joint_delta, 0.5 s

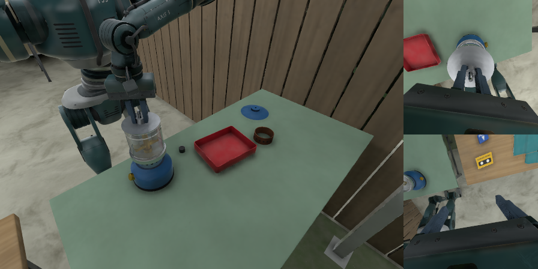R joints 154 -12 119 104 30 75 114, 323 -446 453, 0 0 -100, 0 -100 0, 110. L joints 107 10 -107 97 105 -75 47, 408 -17 251, 0 1 -100, -57 -82 0, 21. Torso joints 436. Base. Camera 857 -179 570, -58 50 -65, 65 76 0

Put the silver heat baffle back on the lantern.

R500500500499500501500500 L502499495501501506500510
